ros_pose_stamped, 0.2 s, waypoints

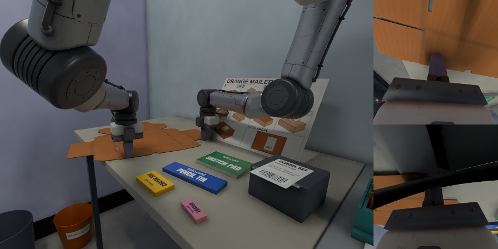R 436 -245 13, 7 -2 -100, -98 20 -7, 0. L 496 89 15, 1 0 -100, -25 -97 0, 0. Base. Camera -85 368 260, 70 -67 -23, -69 -72 1
right_pose: {position: {x: 0.4356, y: -0.2450, z: 0.0127}, orientation: {x: -0.630, y: 0.776, z: -0.030, w: 0.021}}
right_gripper: {position: 0.0000}
left_pose: {position: {x: 0.4958, y: 0.0886, z: 0.0152}, orientation: {x: 0.992, y: -0.124, z: 0.006, w: 0.000}}
left_gripper: {position: 0.0000}
base: {forward: 0.0000, left: 0.0000, turn_left: 0.000}

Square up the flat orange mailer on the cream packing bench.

right_pose: {position: {x: 0.4325, y: -0.2457, z: 0.0108}, orientation: {x: -0.647, y: 0.762, z: -0.033, w: 0.021}}
left_pose: {position: {x: 0.4693, y: 0.0931, z: -0.0009}, orientation: {x: 0.994, y: -0.107, z: 0.000, w: 0.000}}
base: {forward: -0.0001, left: 0.0000, turn_left: 0.000}
